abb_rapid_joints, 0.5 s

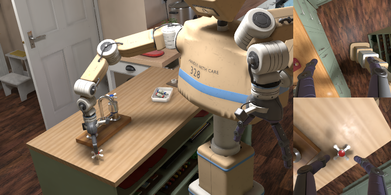R joints 81 42 -117 67 -57 6 53, 420 -423 72, 0 0 -100, 42 91 0, 62, tips 0 -40 146, 0 39 147. L joints -23 145 24 82 -85 50 -161, 366 456 483, 2 0 -100, 0 -100 0, 126, tips 0 75 146, 0 -74 147. Torso joints 670. Base. Camera 968 905 1015, -49 -75 -45, -81 58 -10
T_ROB_R: MoveAbsJ [81.2,42.5,-117.1,66.8,-56.6,6.3,52.7], vmax, fine, tool0;
T_ROB_R: g_MoveTo 62.0;
T_ROB_R: Set_thumb [0.0,-39.7,145.8];
T_ROB_R: Set_index [0.0,39.0,146.5];
T_ROB_L: MoveAbsJ [-22.7,145.1,24.0,82.0,-84.7,49.7,-161.3], vmax, fine, tool0;
T_ROB_L: g_MoveTo 126.1;
T_ROB_L: Set_thumb [0.0,74.5,146.0];
T_ROB_L: Set_index [0.0,-74.1,146.5];
Set_torso [669.8];
Set_base [0.0,0.0,0.0];

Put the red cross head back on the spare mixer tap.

T_ROB_R: MoveAbsJ [79.6,41.8,-117.2,65.2,-55.3,6.3,52.3], vmax, fine, tool0;
T_ROB_R: g_MoveTo 52.2;
T_ROB_R: Set_thumb [0.0,-34.7,145.8];
T_ROB_R: Set_index [0.0,34.0,146.5];
T_ROB_L: MoveAbsJ [-22.8,145.2,24.0,81.9,-84.6,49.8,-161.4], vmax, fine, tool0;
